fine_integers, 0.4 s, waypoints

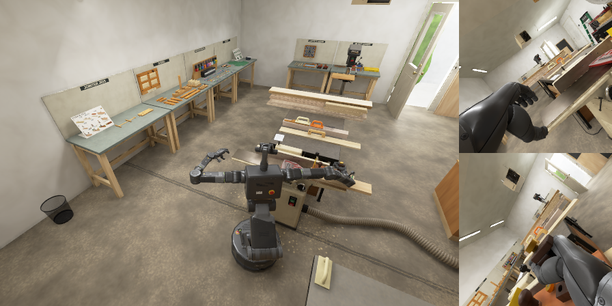R 273 -758 1006, 74 66 13, 66 -75 6, 0, tips 15 48 119, 21 51 125, 4 43 121, -13 47 122, -29 54 110. L 460 282 1011, 42 -46 -78, -53 57 -62, 57, tips 15 -11 125, 21 -83 125, 4 -83 126, -12 -84 122, -27 -85 109. Base. Camera -1223 326 2289, 80 -4 -59, -5 -100 -1
27250,-75775,100583,-16556,-6940,-19432,0,1466,4783,11920,2122,5070,12486,371,4335,12140,-1263,4737,12201,-2934,5394,10958,46012,28227,101119,-10078,25675,-8984,5724,1506,-1053,12470,2091,-8294,12545,437,-8259,12553,-1218,-8364,12174,-2724,-8522,10933,0,0,0

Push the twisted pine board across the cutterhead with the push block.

27109,-75704,100546,-16433,-6902,-19382,0,2271,8677,9007,1824,1983,10590,539,3752,11764,-1263,4732,12202,-2711,5298,10955,45984,28300,101100,-10082,25677,-8995,5743,1517,-1021,12471,2167,-8287,12546,438,-8276,12555,-1224,-8393,12171,-2724,-8527,10931,2,0,1
